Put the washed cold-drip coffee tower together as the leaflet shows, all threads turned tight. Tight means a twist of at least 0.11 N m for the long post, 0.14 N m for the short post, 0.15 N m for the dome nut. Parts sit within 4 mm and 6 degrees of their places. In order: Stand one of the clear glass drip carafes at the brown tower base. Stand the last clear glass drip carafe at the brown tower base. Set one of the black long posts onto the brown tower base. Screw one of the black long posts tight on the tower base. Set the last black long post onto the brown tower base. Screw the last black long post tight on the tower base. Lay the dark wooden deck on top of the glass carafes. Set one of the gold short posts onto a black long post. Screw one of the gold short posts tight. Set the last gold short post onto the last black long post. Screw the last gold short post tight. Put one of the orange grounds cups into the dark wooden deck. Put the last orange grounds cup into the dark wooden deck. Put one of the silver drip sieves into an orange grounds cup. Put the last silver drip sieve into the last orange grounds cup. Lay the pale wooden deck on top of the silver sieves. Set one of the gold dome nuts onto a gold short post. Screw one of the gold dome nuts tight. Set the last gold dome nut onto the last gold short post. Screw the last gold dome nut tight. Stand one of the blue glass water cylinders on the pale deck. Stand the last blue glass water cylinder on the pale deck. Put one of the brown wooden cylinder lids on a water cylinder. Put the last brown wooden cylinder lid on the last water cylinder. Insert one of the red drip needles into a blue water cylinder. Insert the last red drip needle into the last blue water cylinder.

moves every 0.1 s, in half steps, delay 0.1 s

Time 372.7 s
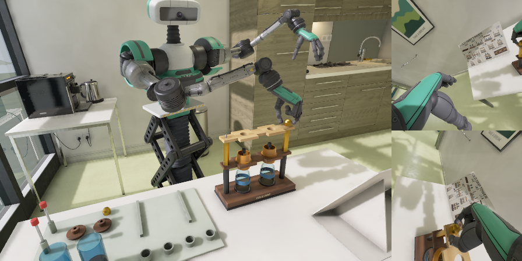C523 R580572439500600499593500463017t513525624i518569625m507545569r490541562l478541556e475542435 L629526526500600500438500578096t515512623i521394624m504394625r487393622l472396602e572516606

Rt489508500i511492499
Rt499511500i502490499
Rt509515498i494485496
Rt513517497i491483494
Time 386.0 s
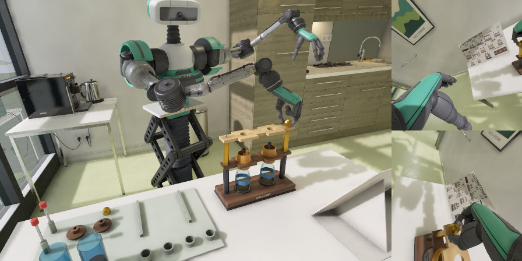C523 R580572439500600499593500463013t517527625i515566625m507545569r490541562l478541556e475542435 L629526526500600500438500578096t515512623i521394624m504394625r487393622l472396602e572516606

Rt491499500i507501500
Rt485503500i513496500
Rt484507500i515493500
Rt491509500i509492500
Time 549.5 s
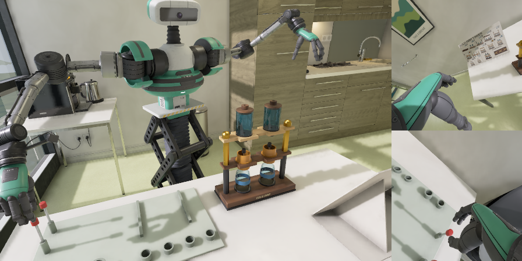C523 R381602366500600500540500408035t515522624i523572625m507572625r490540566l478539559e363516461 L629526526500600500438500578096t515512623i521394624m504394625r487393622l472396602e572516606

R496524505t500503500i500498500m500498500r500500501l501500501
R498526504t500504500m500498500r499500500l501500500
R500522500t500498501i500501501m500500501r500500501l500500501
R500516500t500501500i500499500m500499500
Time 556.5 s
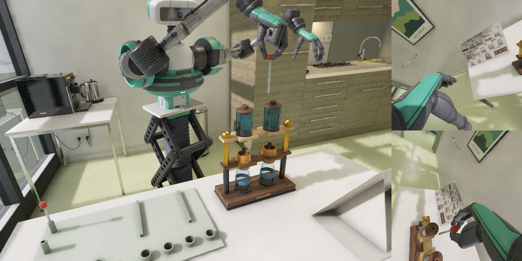C523 R558513430499600500593501462010t516533624i524558625m507558625r490543556l478542551e463510425 L629526526500600500438500578096t515512623i521394624m504394625r487393622l472396602e572516606

R526512516
R512516508e504500502
R503512503501500498500
hold
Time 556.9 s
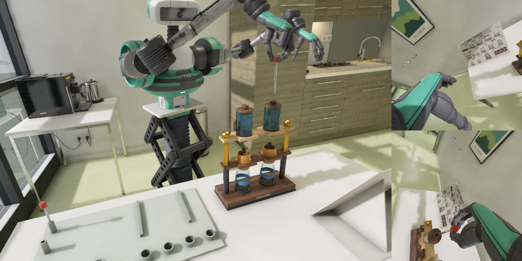C523 R563516434499600500593500463010t516533624i524558625m507558625r490543556l478542551e468509427 L629526526500600500438500578096t515512623i521394624m504394625r487393622l472396602e572516606

hold
R500500500
hold
hold
R500500500501500503500
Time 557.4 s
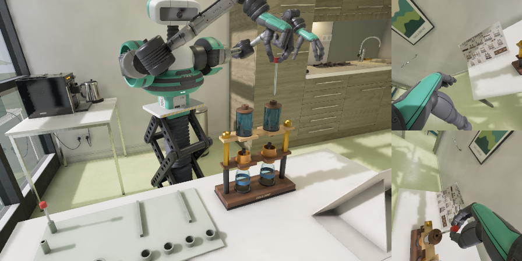C523 R563516434500600500593500463010t516533624i524558625m507558625r490543556l478542551e468509427 L629526526500600500438500578096t515512623i521394624m504394625r487393622l472396602e572516606

R503504499500500504500
R503508499500500504500
R503510499
R500510500
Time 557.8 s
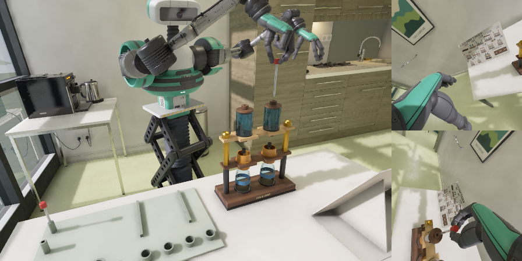C523 R564517433497600500593503463010t516533624i524558625m507558625r490543556l478542551e469509428 L629526526500600500438500578096t515512623i521394624m504394625r487393622l472396602e572516606

R498510499
R498512499
R500512500
R500510500
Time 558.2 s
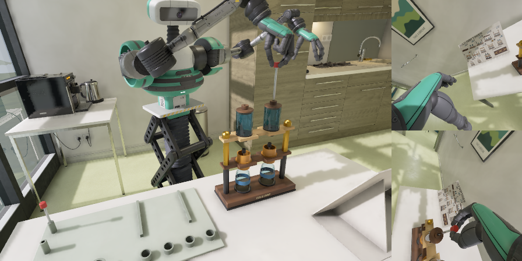C523 R564520433497600500593503463010t516533624i524558625m507558625r490543556l478542551e468511427 L629526526500600500438500578096t515512623i521394624m504394625r487393622l472396602e572516606

R499506502
hold
hold
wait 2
R500512500
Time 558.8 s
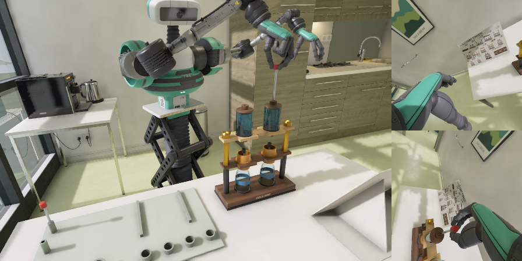C523 R564521434497600500593503463010t516533624i524558625m507558625r490543556l478542551e468512427 L629526526500600500438500578096t515512623i521394624m504394625r487393622l472396602e572516606

R500528500
R498544499
R498552499
R500554500
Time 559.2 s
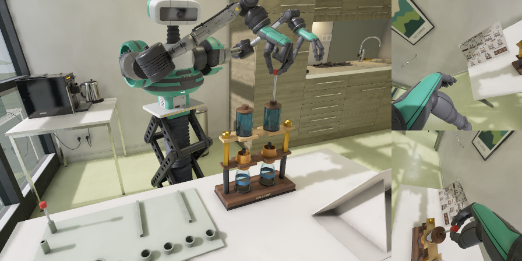C523 R564527433497600500593503463010t516533624i524558625m507558625r490543556l478542551e467515426 L629526526500600500438500578096t515512623i521394624m504394625r487393622l472396602e572516606

R500552500
R499546502
R500542500
R500536500
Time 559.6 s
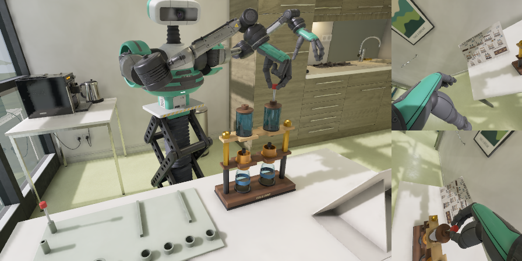C523 R564538434497600500593503463010t516533624i524558625m507558625r490543556l478542551e465521425 L629526526500600500438500578096t515512623i521394624m504394625r487393622l472396602e572516606

R500532500e493510497
R498526499
R497520501
R499516502
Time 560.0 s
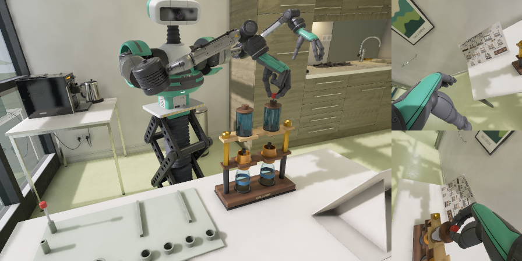C523 R564545433497600500593503463010t516533624i524558625m507558625r490543556l478542551e463524424 L629526526500600500438500578096t515512623i521394624m504394625r487393622l472396602e572516606

R500510500
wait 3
R500500500500500500500
hold
hold
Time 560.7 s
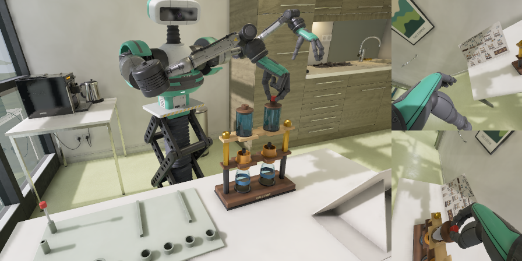C523 R564547433498600500593502463009t516533624i524558625m507558625r490543556l478542551e463526424 L629526526500600500438500578096t515512623i521394624m504394625r487393622l472396602e572516606

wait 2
R500500500
hold
Rt500514495i498494498
Rt500513496m499494498
Rt500506498i499497499m500497499
R500504500t501500500i501500500m501500500
Rt500499500i501501500m500501500
R498504499502500501500t500499500i500502500m500502500
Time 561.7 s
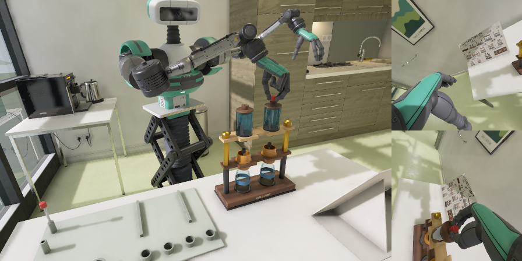C523 R564547434498600500593502463011t516532624i524558625m507558625r490543556l478542551e463526424 L629526526500600500438500578096t515512623i521394624m504394625r487393622l472396602e572516606

Rt500499500i500502500m500503500
Rt500497500i500503500m500505501
Rt499492500i500508500m500512501r500498503l500499501
Rt499494500i500508500m500514501r500498506l500498505
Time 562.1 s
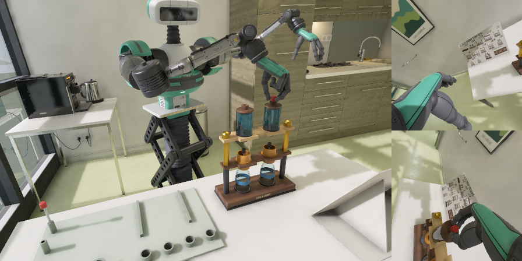C523 R564548434498600501593502463015t516530624i524561625m507559624r490543556l478542551e463526424 L629526526500600500438500578096t515512623i521394624m504394625r487393622l472396602e572516606

Rm500515502r500499505l500499504
Rm500512502r500500503l500499503
Rm500509503r500500502l501498503
R503504499r500500502
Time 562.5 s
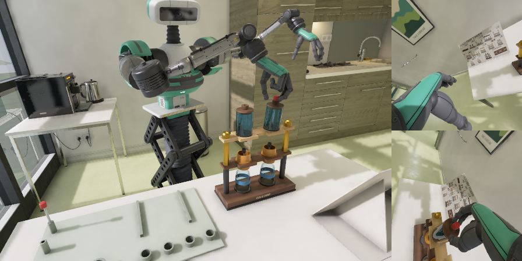C523 R564547434498600501593502463030t515524624i524569625m506570624r490541561l478540555e463526424 L629526526500600500438500578096t515512623i521394624m504394625r487393622l472396602e572516606

R501494498i499500500r500500502l501499502
R498476499m500505503r500500502l501500501
R493452497m500496500r500500502l500501501
R480440495m500493499r500500502
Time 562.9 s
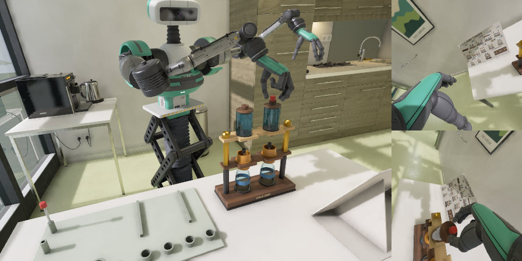C523 R564545433498600501593503463034t515524624i523569625m506577626r490541564l479538558e463525424 L629526526500600500438500578096t515512623i521394624m504394625r487393622l472396602e572516606

R455448488500502500500l500501501
R426468479500506500500l500500501
R408498475500508500500
R400522474499510502500e411518472
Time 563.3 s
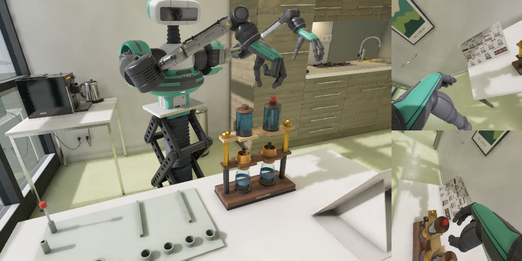C523 R554535431498600501592502461031t515524624i523569625m506570625r490541566l479539559e457521421 L629526526500600500438500578096t515512623i521394624m504394625r487393622l472396602e572516606

R400534474499512502500e404520478
R402540475502510501500e398524486
R402540475502510501500
R402538475499510502500
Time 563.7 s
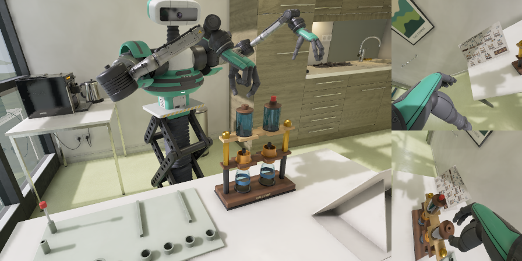C523 R533541425498600500589502454031t515524624i523569625m506570625r490541566l478539559e436526416 L629526525500600500438500578096t515512623i521394624m504394625r487393622l472396602e572516606

R400540474499510502500
R400538474502510501500
R402538475502512501500
R403538475500512500500
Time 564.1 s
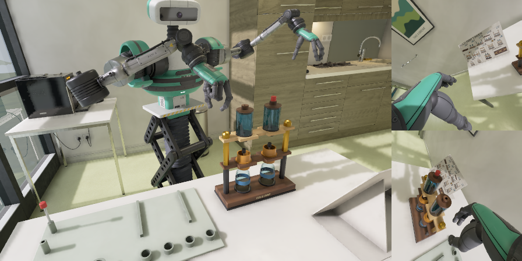C523 R511550420499600500585501447031t515524624i523569625m506570625r490541566l478539559e411530419 L629526526500600500438500578096t515512623i521394624m504394625r487393622l472396602e572516606

R403538475500510500500
R402536473501510503500
R402536473501510503500
R402536473500510500500
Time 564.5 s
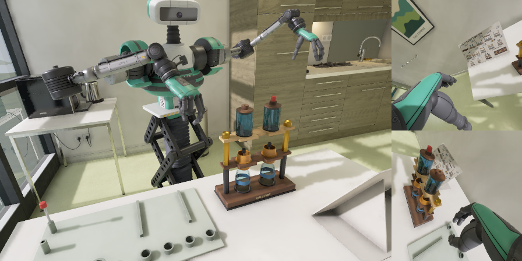C523 R490558414498600501580502440031t515524624i523569625m506570625r490541566l478539559e386525431 L629526526500600500438500578096t515512623i521394624m504394625r487393622l472396602e572516606

R402538475500512500500
R402538475500512500500e434444591
R402536473500510500500
R402536473500510500500
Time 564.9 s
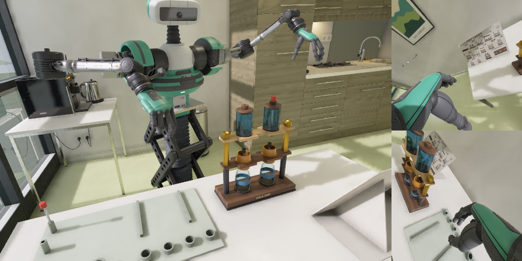C523 R468567409499600501575501434031t515524624i523569625m506570625r490541566l478539559e369512450 L629526526500600500438500578096t515512623i521394624m504394625r487393622l472396602e572516606

R401538472500512500500
R402536473500512500500
R402536473500510500500
R402538473500510500500e490484546
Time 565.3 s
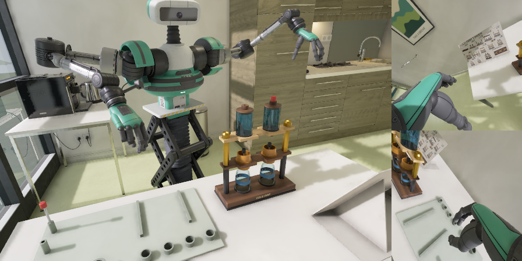C523 R447575403499600501569501428031t515524624i523569625m506570625r490541566l478539559e363502466 L629526526500600500438500578096t515512623i521394624m504394625r487393622l472396602e572516606

R402538473500512500500e491492538
R402536473499512502500
R402536475499510502500
R402536475500510500500
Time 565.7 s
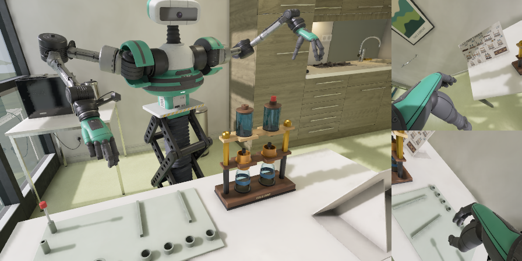C523 R425583397499600501563501422031t515524624i523569625m506570625r490541566l478539559e361499475 L629526526500600500438500578096t515512623i521394624m504394625r487393622l472396602e572516606

R402536473500510500500
R402538473500510500500
R404536474498510499500
R406534474497510501500
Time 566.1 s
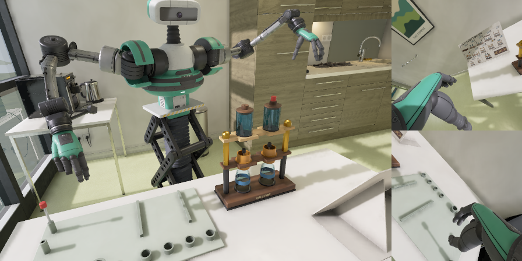C523 R403591392500600501557501418031t515524624i523569625m506570625r490541566l478539559e360503478 L629526526500600500438500578096t515512623i521394624m504394625r487393622l472396602e572516606

R413532478499510502500
R425530481500508500500
R438524482500506500500
R448518485499506502500
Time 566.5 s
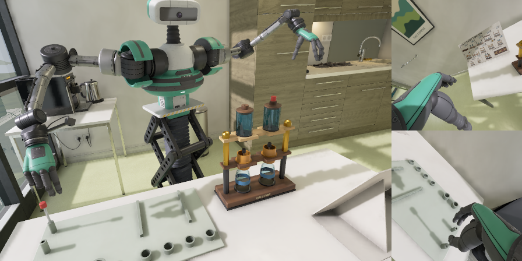C523 R384599387500600500551500414031t515524624i523569625m506570625r490541566l478539559e358511480 L629526526500600500438500578096t515512623i521394624m504394625r487393622l472396602e572516606

R461514489
R472510494499504502500
R484506497
hold
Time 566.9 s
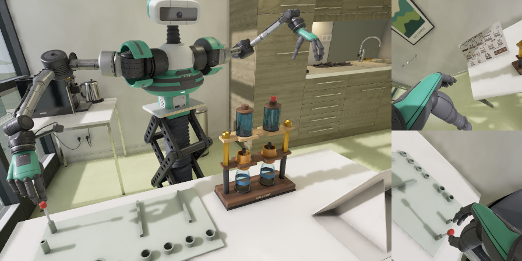C523 R375602384500600500548500412031t515524624i523569625m506570625r490541566l478539559e358515479 L629526526500600500438500578096t515512623i521394624m504394625r487393622l472396602e572516606

hold
R501500498m500499500
R499510497t500503500m500498500
R500520496t500507499i500497500m500496499r500500499l501501499
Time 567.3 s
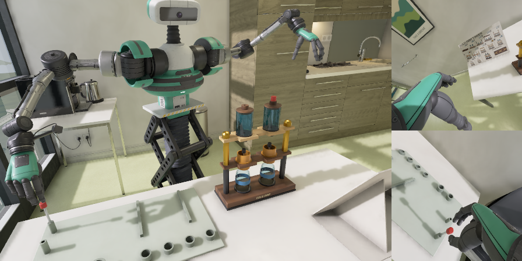C523 R374603384499600500548500412030t515524624i523569625m506569625r490541566l478539559e358515479 L629526526500600500438500578096t515512623i521394624m504394625r487393622l472396602e572516606

R500526496t500501500i500499500m500500499r500500501l501500500
R498528499t500498500m500501500
R500522500l500500501
R500516500
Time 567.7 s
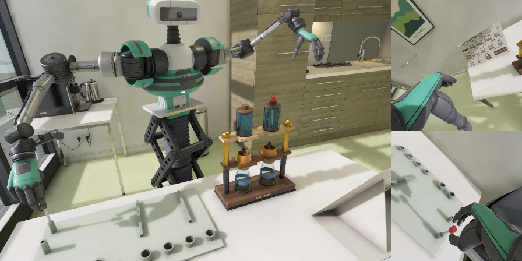C523 R374609384499600500548500412027t515526624i523568625m506568625r490541566l479539559e358518476 L629526526500600500438500578096t515512623i521394624m504394625r487393622l472396602e572516606

hold
hold
hold
Rt500505500i500496500m500495500
hold
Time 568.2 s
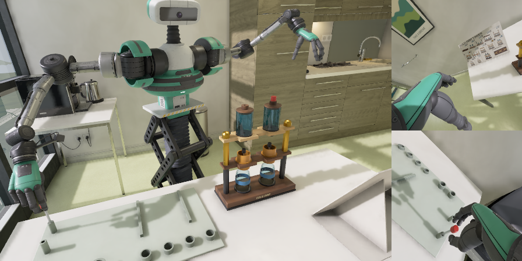C523 R374610384499600500548500412029t515525624i523568625m506569625r490541567l479539560e358519476 L629526526500600500438500578096t515512623i521394624m504394625r487393622l472396602e572516606

Rt500505500i500496500m500495500
Rt500504500i500496500m500495500
Rt500503500i500496500m500495500
R500500500t500503500i500496500m500495500
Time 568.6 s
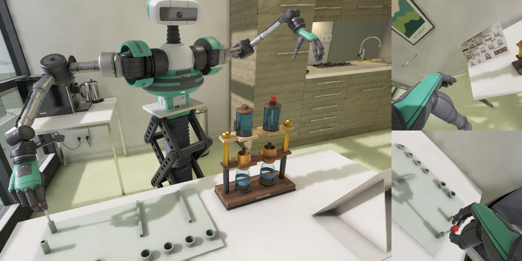C523 R374610384499600500548500412016t515531624i523563625m506562625r490541567l479539560e358519476 L629526526500600500438500578096t515512623i521394624m504394625r487393622l472396602e572516606

Rt500504500i500495500m500495500
Rt500499500i500495500m500499500
Rt500501500i500499500m500499500
Rt500507498i500499499m500497498r500500499l500500499
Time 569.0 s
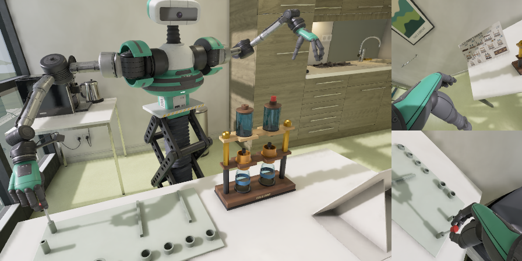C523 R374610384499600500548500412013t515531625i524558626m506558626r490541567l479539560e358519476 L629526526500600500438500578096t515512623i521394624m504394625r487393622l472396602e572516606

Rt501513496i499497498m500495497r500500497l500500497
Rl501500497
Ri499495499m499495498r500500497
Rm499494498r500500497l501501497
